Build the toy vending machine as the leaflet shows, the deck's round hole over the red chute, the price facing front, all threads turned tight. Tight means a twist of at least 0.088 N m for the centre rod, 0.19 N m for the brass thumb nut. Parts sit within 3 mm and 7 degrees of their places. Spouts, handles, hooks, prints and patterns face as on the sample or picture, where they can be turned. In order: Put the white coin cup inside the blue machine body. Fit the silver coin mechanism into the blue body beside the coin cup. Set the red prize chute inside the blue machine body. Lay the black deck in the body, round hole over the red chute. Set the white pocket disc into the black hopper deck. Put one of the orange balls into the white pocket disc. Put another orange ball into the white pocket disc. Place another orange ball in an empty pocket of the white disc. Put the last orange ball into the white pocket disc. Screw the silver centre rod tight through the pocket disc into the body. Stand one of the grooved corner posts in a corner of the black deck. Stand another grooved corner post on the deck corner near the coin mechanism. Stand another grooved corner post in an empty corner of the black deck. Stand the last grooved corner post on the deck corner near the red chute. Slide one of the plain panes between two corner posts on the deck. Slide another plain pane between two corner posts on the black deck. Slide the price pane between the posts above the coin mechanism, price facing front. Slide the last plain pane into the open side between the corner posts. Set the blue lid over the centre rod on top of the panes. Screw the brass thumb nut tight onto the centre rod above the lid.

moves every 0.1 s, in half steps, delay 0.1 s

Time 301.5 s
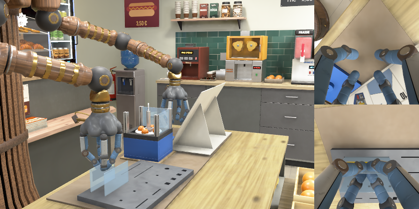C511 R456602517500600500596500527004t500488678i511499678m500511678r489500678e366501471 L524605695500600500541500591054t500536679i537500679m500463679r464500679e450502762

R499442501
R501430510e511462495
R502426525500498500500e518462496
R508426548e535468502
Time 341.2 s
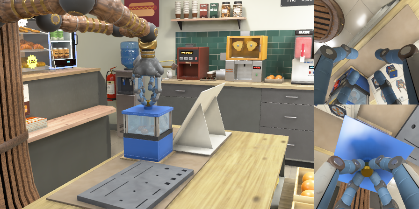C511 R492565604500600500428500430020t500481678i520500678m500521678r480500677e439470517 L488562682500600500542500591056t500538679i538500679m500462679r462500679e443483775

hold
Rt499519489r526503483
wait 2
R497498497500522500500t499520488i473497483m502469480r528503482
R499500499500546500500t499521488
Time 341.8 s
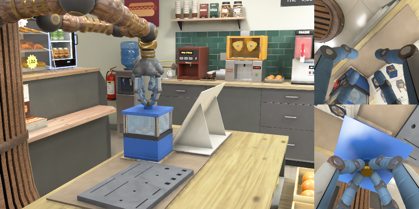C511 R492565604500600500427500432020t500481678i520500678m500521678r480500677e439470517 L488562682500600500542500591056t500538679i538500679m500462679r462500679e442483775

R499500499500568500500t499521488i473498483e504502507
R496500499499584499500t499521488r529502482
R496500499499590499500e501502501
R499500499500592500500
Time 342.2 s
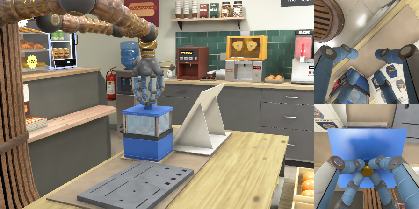C511 R492565604500600499402500481020t500481678i520500678m500521678r480500677e439470517 L488562682500600500542500591056t500538679i538500679m500462679r462500679e443483775

R496502499500592500500e503506503
R496500499500592500500t499520488m501470481r527502482e504500507
R497502500500592500500
R497500500500592500500t499520488i474498484r527502483e501508501
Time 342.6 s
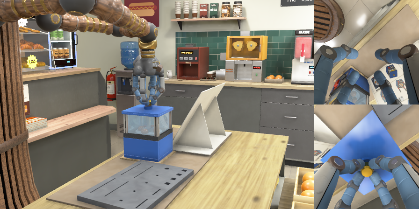C511 R492565604500600500413500550020t500481678i520499678m500521678r480500678e439470517 L488562681500600500542500591056t500538679i538500679m500462679r462500679e443484775

R497502500500592500500e503504503
R497502500500592500500e504500507
R497502500500592500500
R497500500500592500500t499519488i474499484r526502483e501506501
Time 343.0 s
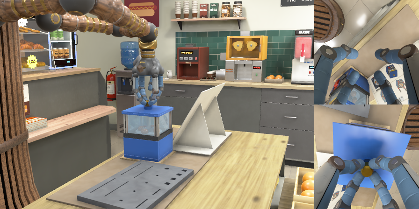C511 R492565604500600499467500594020t500481678i520499678m500521678r480500678e439469517 L488562681500600500542500591056t500538679i538500679m500462679r462500679e443484775

R497502500500592500500t499520488m500471481
R497502500500592500500e501502501
R497502500501592499500
R499502501501592499500t499520488m501470481r527502483e501506501
